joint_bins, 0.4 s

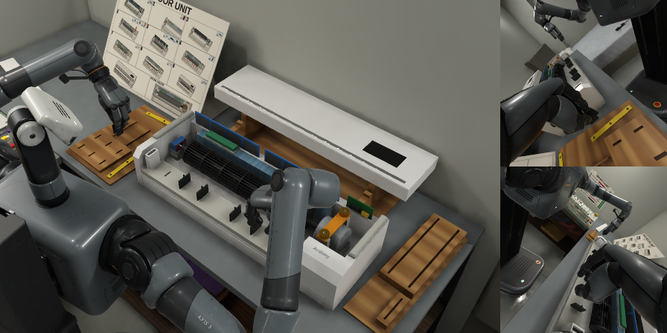R joints -24 69 58 130 135 -102 -46, 309 -342 225, 2 7 -100, 11 99 7, 15, tips 16 31 123, 25 63 125, 6 62 124, -13 40 67. L joints 41 81 -25 106 129 -87 -66, 484 253 154, 0 -9 -100, 22 97 -9, 0, tips 17 -38 123, 24 -54 124, 6 -52 124, -13 -42 56. Torso joints 555. Base. Camera -378 -718 1165, 62 37 -69, 51 -86 0

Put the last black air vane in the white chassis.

128 128 128 128 128 128 128 41 128 128 128 128 128 128 128 128 128 128 128 128 160 110 117 159 118 145 183 0 128 128 128 128 128 128 128 128 128 128 128 128 127 128 128 128
